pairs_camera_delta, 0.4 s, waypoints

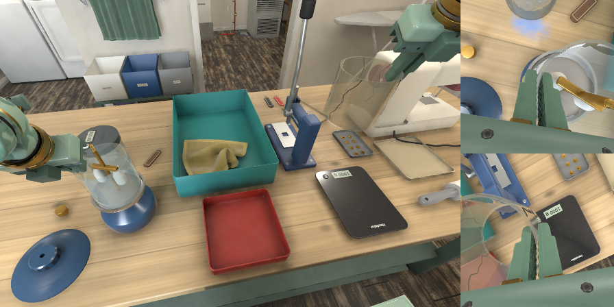R 319 -152 412, 4 35 93, 100 5 -7, 5. L -328 29 460, -10 29 95, 98 -15 15, 4. Base. Head -14 46. Camera 553, 0 -70 -72

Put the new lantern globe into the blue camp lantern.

R: position x=+0 y=+0 z=-1 rotation rx=+0.0 ry=-0.1 rz=+0.1 grip=-5 | L: position x=+0 y=+1 z=+1 rotation rx=-0.5 ry=+0.0 rz=+0.0 grip=+13 | base forward=+0 left=+0 turn_left=+0.0
